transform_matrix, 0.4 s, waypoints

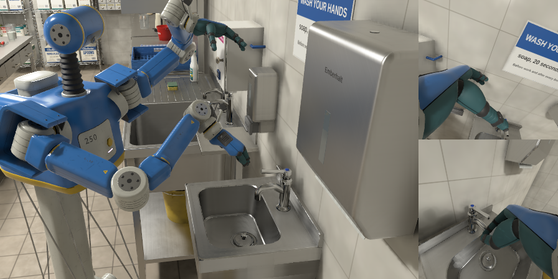R 604 138 1126, 29 45 -85, 84 -55 0, 0, tips 16 41 123, 17 52 124, 6 44 72. L 488 263 1463, 72 -46 -51, -51 -86 5, 96, tips 15 12 123, 21 -106 124, 4 -106 125. Base. Camera 959 -894 1734, -38 82 -44, 91 42 0
right matrix: 0.463 0.837 0.291 0.604 0.708 -0.547 0.446 0.138 0.533 0.000 -0.846 1.126; gripper: 0.000; thumb: 0.016 0.041 0.123; index: 0.017 0.052 0.124; middle: 0.006 0.044 0.072
left matrix: 0.461 -0.512 0.725 0.488 -0.224 -0.858 -0.463 0.263 0.858 0.051 -0.511 1.463; gripper: 0.096; thumb: 0.015 0.012 0.123; index: 0.021 -0.106 0.124; middle: 0.004 -0.106 0.125
base: 0.000 0.000 0.000

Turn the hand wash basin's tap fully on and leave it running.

right matrix: 0.429 0.848 0.309 0.653 0.695 -0.529 0.486 0.167 0.577 0.006 -0.817 1.130; thumb: 0.015 0.037 0.124; index: 0.016 0.057 0.125; middle: 0.006 0.044 0.074
left matrix: 0.461 -0.512 0.724 0.488 -0.225 -0.857 -0.463 0.263 0.858 0.051 -0.511 1.463
